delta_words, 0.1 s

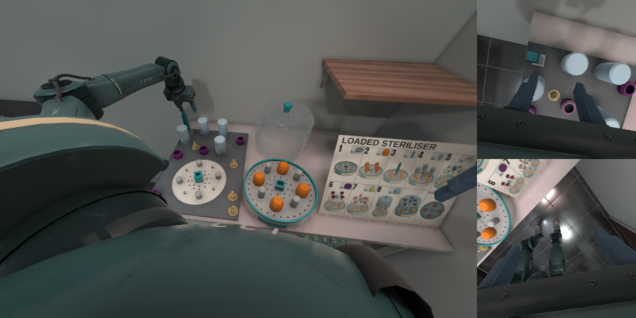R 394 239 97, 0 100 0, 80 0 -59, 110. L -235 402 661, 5 95 32, 99 0 -13, 54. Base. Head 36 49. Camera 596, 0 75 66, 100 0 0

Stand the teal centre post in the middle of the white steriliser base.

R right 0 L left 29 up 3 away 33 tipaway 1
